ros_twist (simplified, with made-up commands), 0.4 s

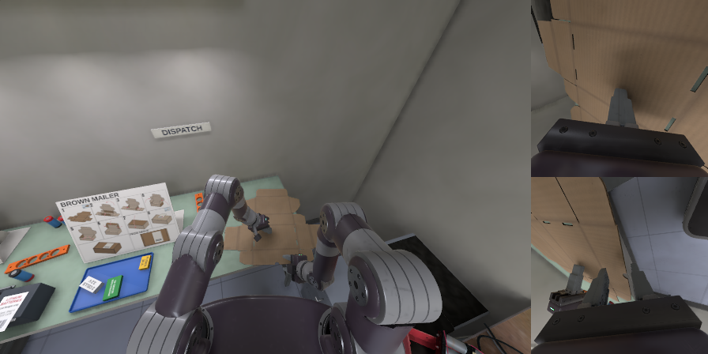R 327 -91 29, 49 41 -77, -84 -2 -54, 40. L 490 -16 17, 10 -54 -83, -1 84 -55, 0. Base. Camera 22 2 843, 72 0 -69, 1 -100 0

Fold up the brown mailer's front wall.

right_twist: {linear: {x: 0.067, y: 0.000, z: 0.008}, angular: {x: 0.00, y: 0.01, z: 0.04}}
right_gripper: {position: 0.040}
left_twist: {linear: {x: 0.001, y: 0.000, z: -0.001}, angular: {x: 0.00, y: 0.00, z: 0.00}}
left_gripper: {position: 0.000}
cmd_vel: {linear: {x: 0.000, y: 0.000}, angular: {z: 0.000}}
